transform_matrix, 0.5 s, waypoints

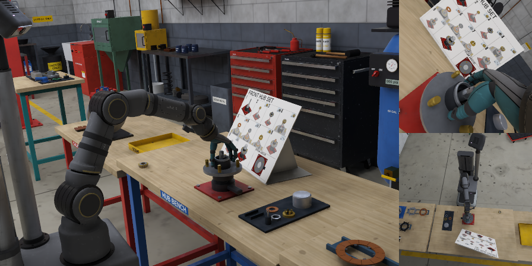R 583 131 106, 1 -1 -100, 100 6 1, 67, tips 13 0 105, 18 79 106, 3 79 106. Base. Camera -144 -1150 639, 43 86 -28, 88 -47 -7
matrix: -0.059 0.998 0.011 0.583 0.998 0.060 -0.005 0.131 -0.006 0.011 -1.000 0.106; gripper: 0.067; thumb: 0.013 0.000 0.105; index: 0.018 0.079 0.106; middle: 0.003 0.079 0.106
base: 0.000 0.000 0.000

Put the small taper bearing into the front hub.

matrix: -0.059 0.998 0.004 0.583 0.998 0.059 -0.007 0.130 -0.007 0.003 -1.000 0.163; middle: 0.003 0.080 0.106
